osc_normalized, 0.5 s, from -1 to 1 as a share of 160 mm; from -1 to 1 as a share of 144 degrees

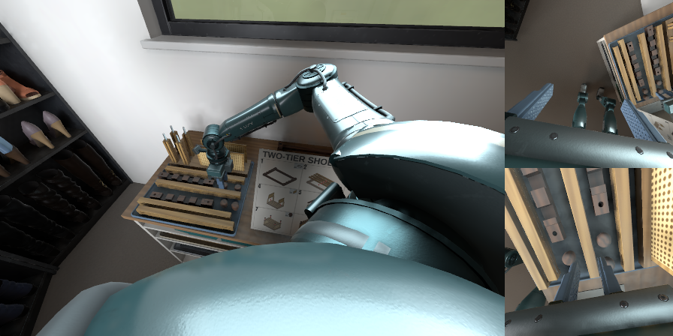R 463 -240 102, -1 0 -100, 60 -80 0, 30. L 526 169 436, 0 0 -100, 0 -100 0, 110. Base. Head -42 47. Camera 88 -53 612, 51 -46 -73, -67 -74 0

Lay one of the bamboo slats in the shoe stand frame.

[0.523, 0.391, -0.152, 0.000, -0.003, 0.000, 0.45, 0.000, 0.000, 0.000, 0.000, 0.000, 0.000, -1.00, 0.000, 0.000, 0.000, 0.000, 0.000]
